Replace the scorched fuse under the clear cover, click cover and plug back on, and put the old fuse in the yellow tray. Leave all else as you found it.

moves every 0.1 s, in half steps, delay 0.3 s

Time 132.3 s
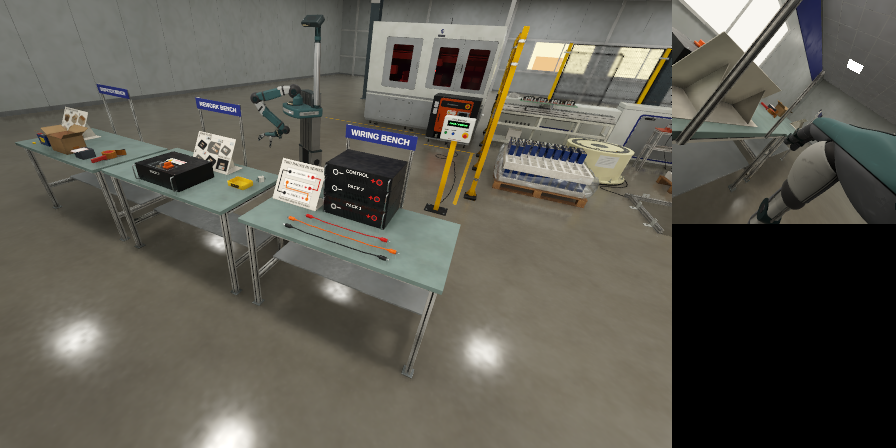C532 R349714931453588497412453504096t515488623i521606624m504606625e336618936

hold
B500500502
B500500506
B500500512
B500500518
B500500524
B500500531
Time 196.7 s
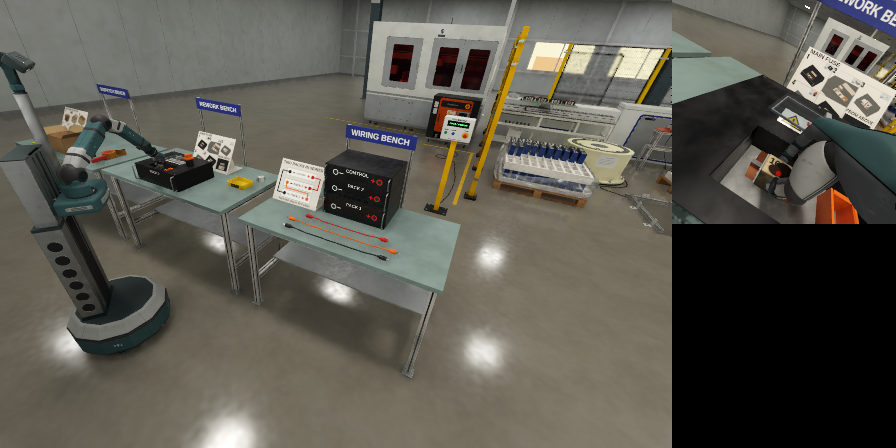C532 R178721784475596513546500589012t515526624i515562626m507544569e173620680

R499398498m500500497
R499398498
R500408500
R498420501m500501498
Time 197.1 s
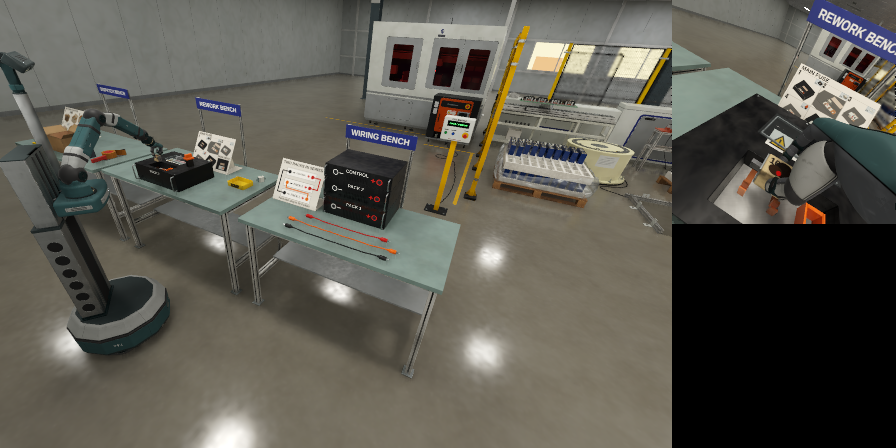C532 R178701784475596513546500589012t515526624i515562626m507544566e172612673

R498440501
R500464500
R500484500
R500494500
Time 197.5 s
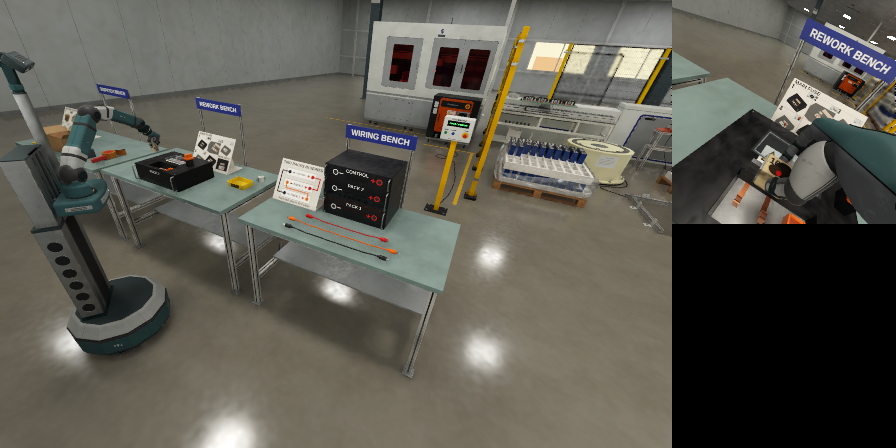C532 R178683784475596513546500589012t515526624i515562626m507544563e172606667

hold
hold
hold
B505500498
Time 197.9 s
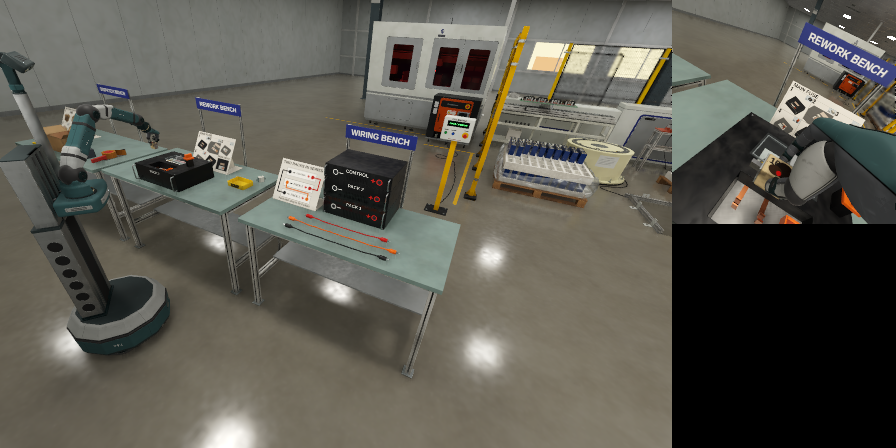C532 R178679784475596513546500589012t515526624i515562626m507545563e171605666

B514500493
B524500488
B534499483
B543499478
R502500499 B551499475
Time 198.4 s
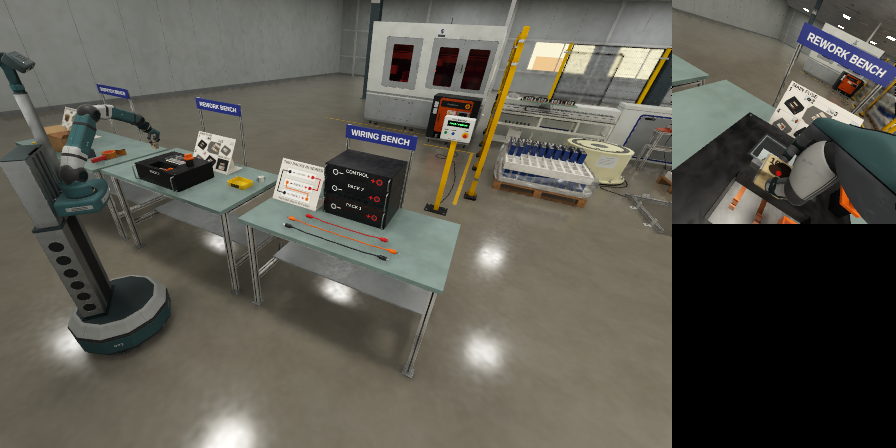C532 R181679785475596513547500588012t515526624i515562626m507545563e174605667

R504500499 B558499473
B563498469
B567498466
B570498466
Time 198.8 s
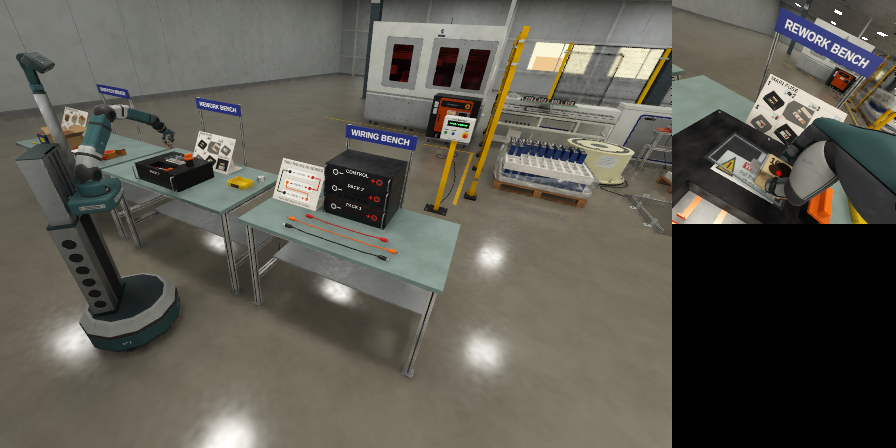C532 R208679789476596515552500585012t515526624i515562626m507545563e193605672

B572498467
B571498465
B568498466
B565498468
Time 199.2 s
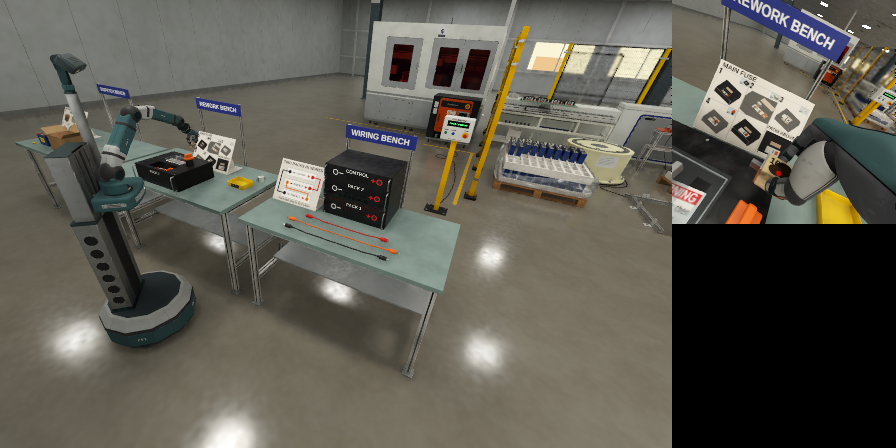C532 R251680793477596517560500580012t515526624i515562626m507545563e225605677

B561498471
B555498474
B547499478
B539499483
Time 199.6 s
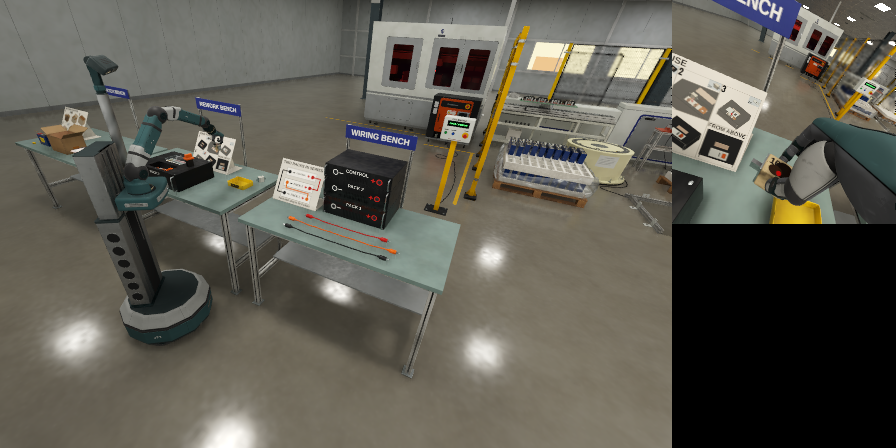C532 R296680793479596519567500574012t515526624i515562626m507545563e259605680

R496496499 B529499486
B519499491
B509500496
hold
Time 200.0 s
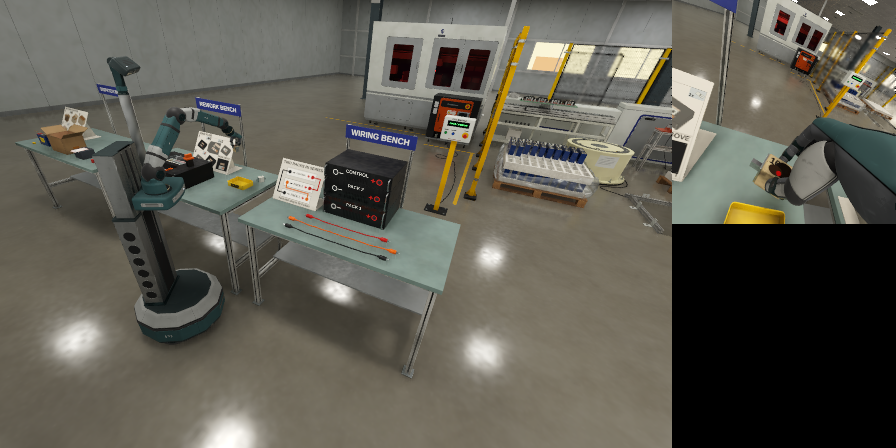C532 R327680791480596521572500569012t515526624i515562626m507545563e282605681

hold
hold
R502500499
hold
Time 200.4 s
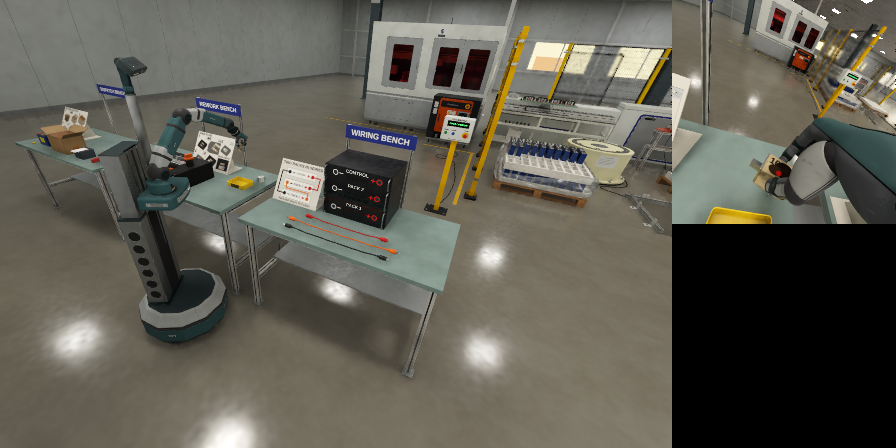C532 R335679790481596521573500568012t515526624i515562626m507545563e288605680

hold
hold
R494516487
R486536475t503529489i506471487
R478566461t502525491i504475489
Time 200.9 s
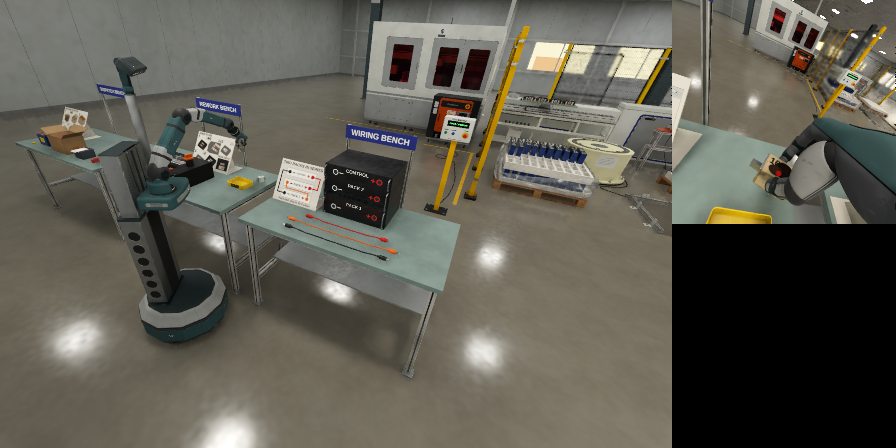C532 R335680790481596521573500568012t515526624i515562626m507545563e288605680

R474588455t502523493i504477491
R479604463t502520494i500479492
R484608473t507518495i494481492
R492606486t508518495i500482493
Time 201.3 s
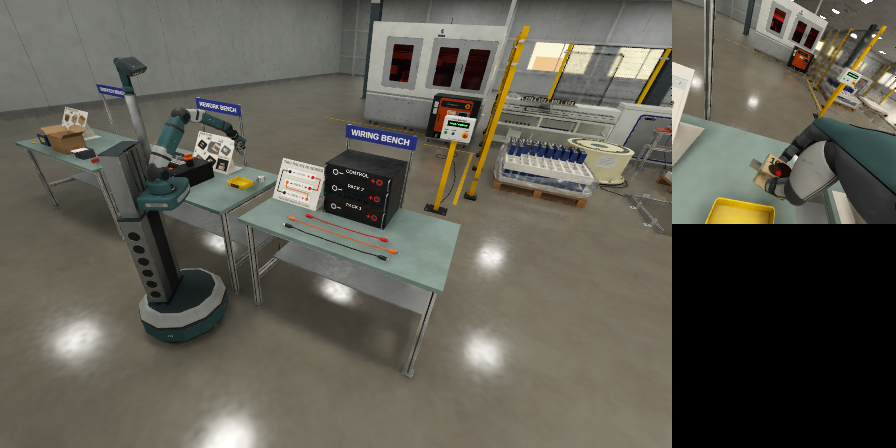C532 R332687785481596521573500568013t515526624i519562626m507545563e287604679

R496602493t506518495i501483494
R499596498t503517496i502484495
R499588498t501516496
R499566498t500516496
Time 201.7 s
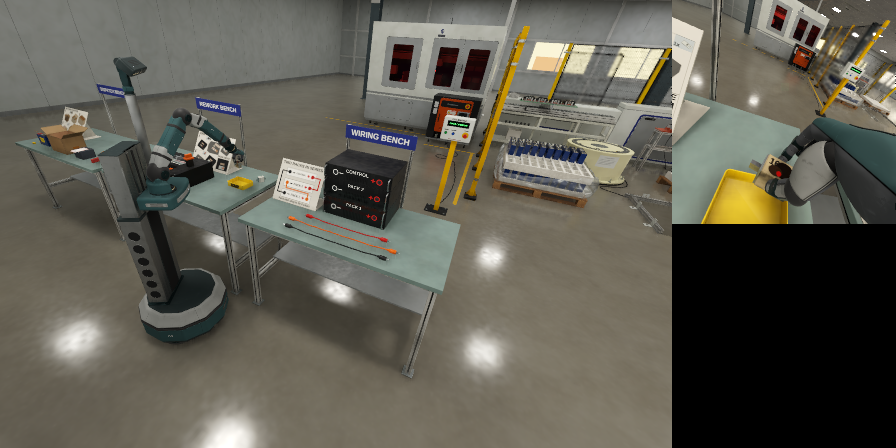C532 R329709779480596521573500568013t516525624i516562626m507545562e289607682

R499544498
R500520500
R502506499i503484495
hold
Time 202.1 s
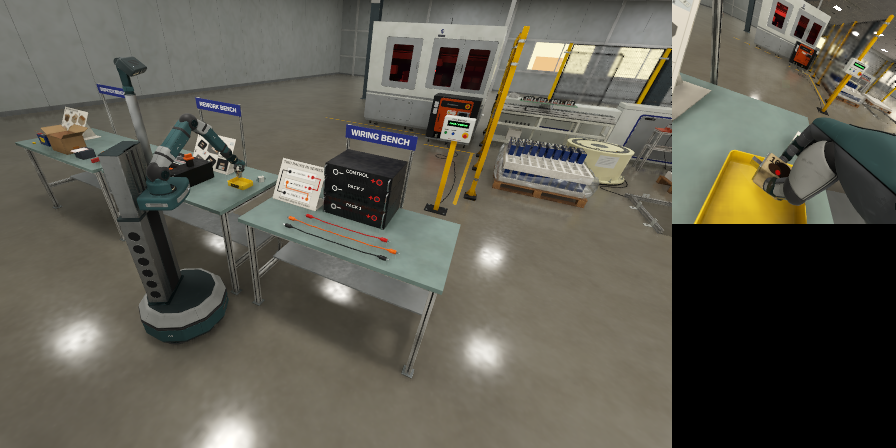C532 R329727779480596521573500568013t518525624i515563626m507545562e293616690

R499498498
hold
hold
Rt500515496
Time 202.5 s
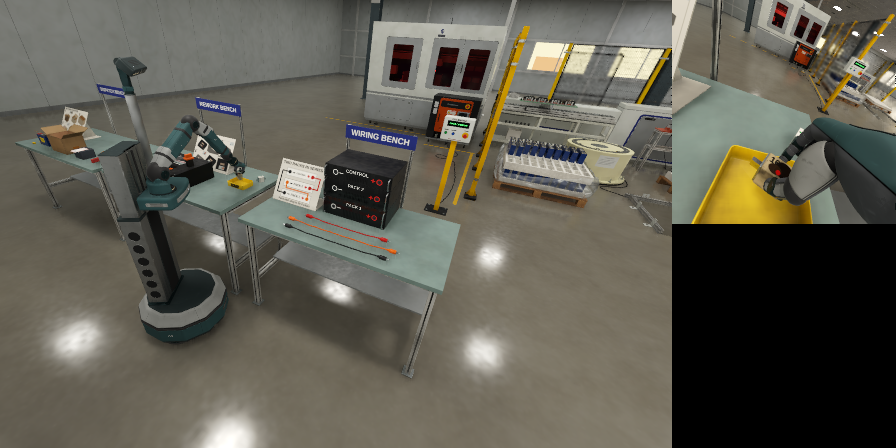C532 R329730779480596521573500568013t517526624i516563626m507545562e293617691

hold
R500502500
R501516502
R501534502
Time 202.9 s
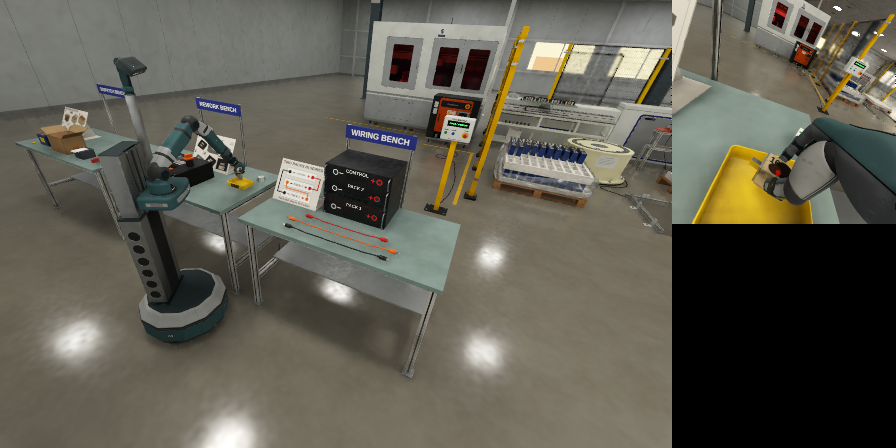C532 R329730779480596521573500568013t517526624i516563626m507545562e293617691

R501550502
R501554502
R500544500
R499528498
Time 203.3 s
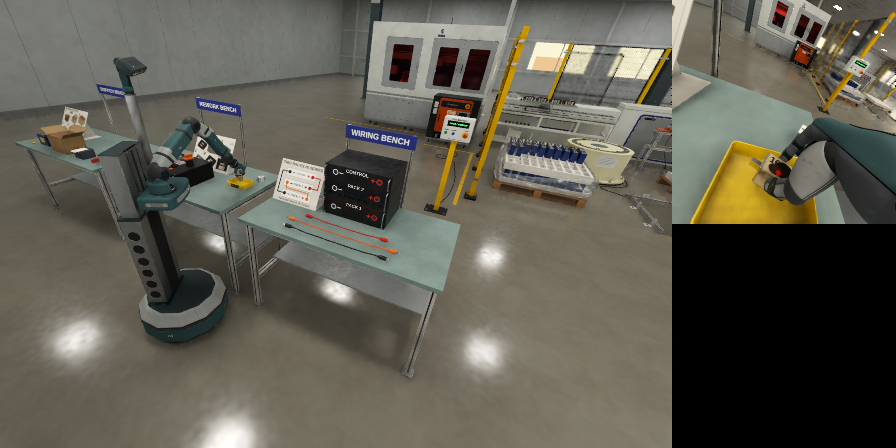C532 R329735779480596521573500568013t517526624i516563626m507545562e294619692

R499512498
hold
hold
R500500500t500508499i501492498
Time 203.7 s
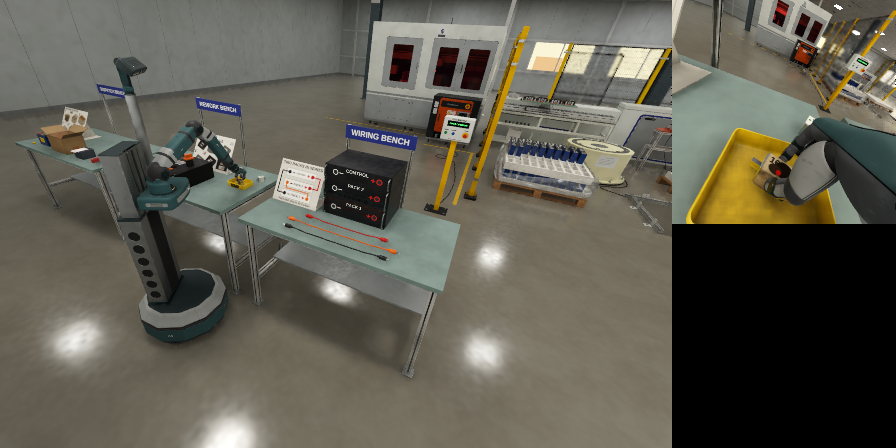C532 R329743779480596521573500568013t516526624i516563626m507545562e296625696

Rt499500500i500499500
R500498500t500498500i500502500
R500496500t500497500i500504500
R502478499t500491499i500513499m500500502
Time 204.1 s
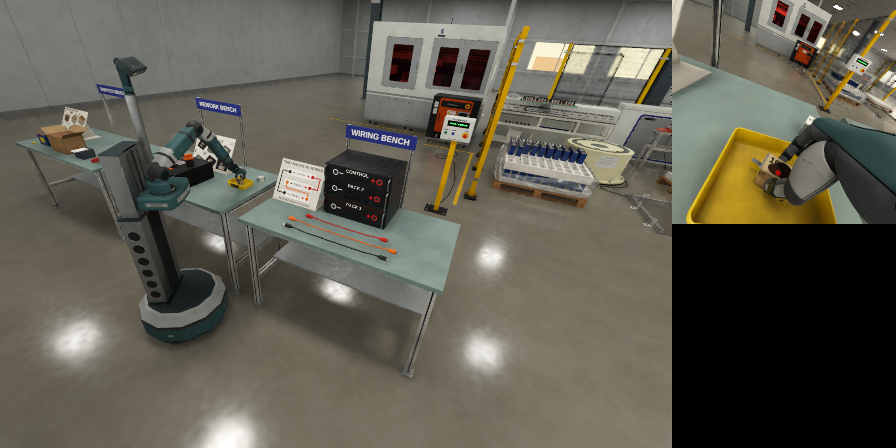C532 R329743779480596521573500568014t516525625i516563626m507545562e296626696

R506462505498498499500t500479499i500524499m500499507
R523456516494494495500t499479499i499524499m500498508
R545464531491488490500t499487500m499499507
R566480545487482485500t499496500m499500505
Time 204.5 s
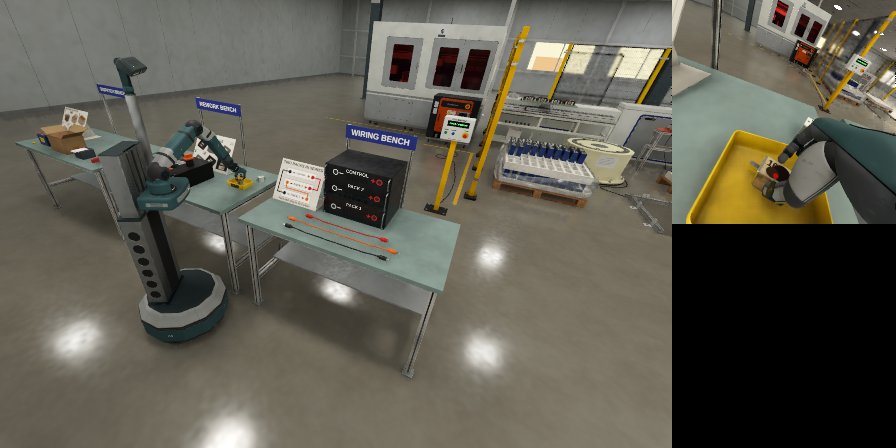C532 R329740779481596521573500568025t516518624i516572626m507545564e296624695

R576494553485478484500i500501500
R583502555484476482500
R583502555486476481500m500500501
R580502553488476481500
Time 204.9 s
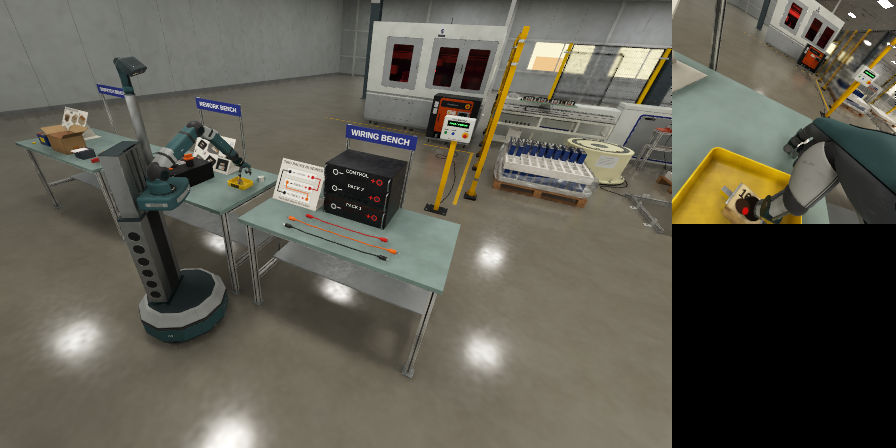C532 R339735786487598512566500575051t515501624i515592625m506543573e297626695

R572502547490478482500
R552502535494482485500
R533500521497488490500
R517498509
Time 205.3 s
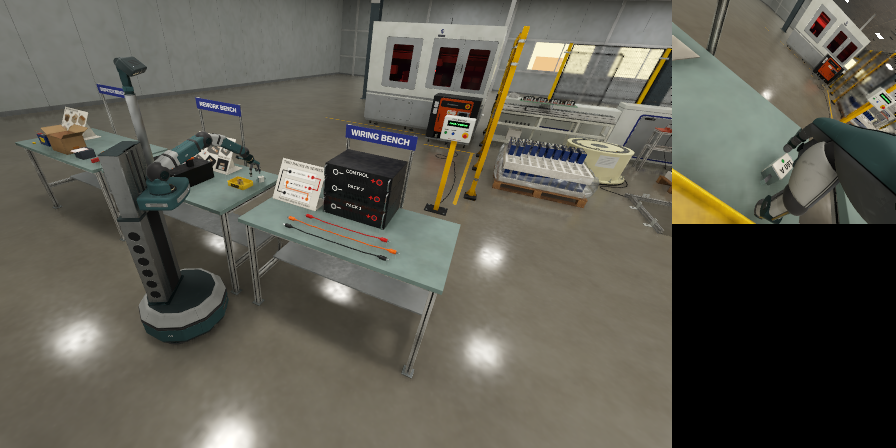C532 R356735798498600500552501585051t515502624i515592625m506543574e304643701

hold
hold
hold
hold
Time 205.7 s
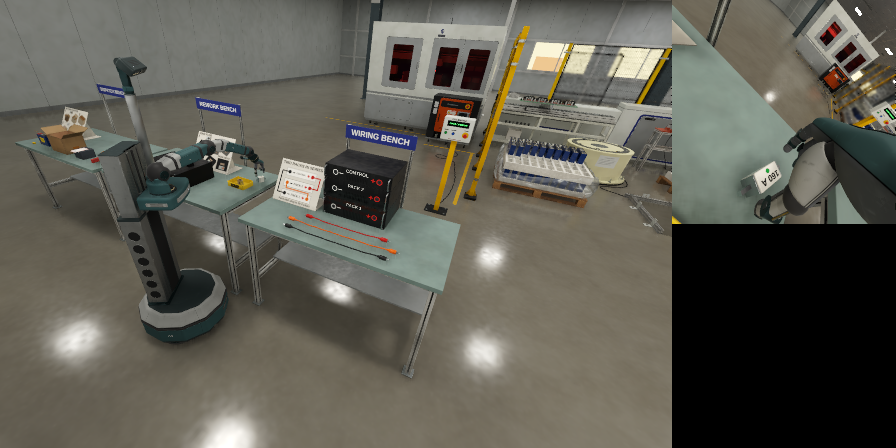C532 R363735801504600497546501589051t515502624i515592625m506543574e307656703

R501478502
R501452502
R500418500
R499398498500500500500
